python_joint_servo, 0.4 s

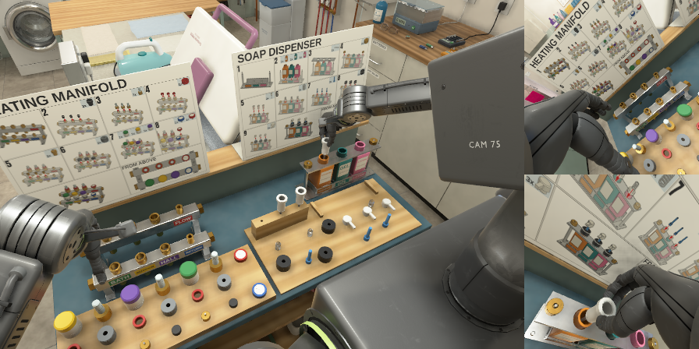R joints 107 47 -124 94 62 -53 76, 615 -270 200, 0 0 -100, 97 -25 0, 22, tips 13 21 104, 20 56 105, 4 55 105, -9 35 47, -18 35 43. L joints 134 96 -114 134 78 -79 39, 401 347 332, 0 0 -100, -100 0 0, 81, tips 13 10 103, 18 -89 104, 3 -90 105, -11 -90 102, -24 -88 86. Torso joints 830. Base. Camera 17 250 794, 64 -33 -69, -45 -89 1
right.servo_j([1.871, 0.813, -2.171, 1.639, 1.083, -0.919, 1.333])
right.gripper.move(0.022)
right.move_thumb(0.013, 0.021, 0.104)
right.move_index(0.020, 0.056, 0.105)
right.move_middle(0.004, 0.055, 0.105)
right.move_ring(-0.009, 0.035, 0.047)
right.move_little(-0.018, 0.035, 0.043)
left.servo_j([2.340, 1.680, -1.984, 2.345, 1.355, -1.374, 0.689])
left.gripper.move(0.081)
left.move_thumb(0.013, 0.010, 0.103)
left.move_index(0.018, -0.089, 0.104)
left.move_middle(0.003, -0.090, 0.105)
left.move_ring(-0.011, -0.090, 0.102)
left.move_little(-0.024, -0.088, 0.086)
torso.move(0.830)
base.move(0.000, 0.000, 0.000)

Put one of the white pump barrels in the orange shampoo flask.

right.servo_j([1.848, 0.811, -2.172, 1.635, 1.056, -0.905, 1.353])
right.gripper.move(0.007)
right.move_thumb(0.014, 0.035, 0.100)
right.move_index(0.019, 0.048, 0.103)
right.move_middle(0.004, 0.048, 0.102)
right.move_little(-0.018, 0.034, 0.044)
base.move(0.000, 0.000, -0.001)
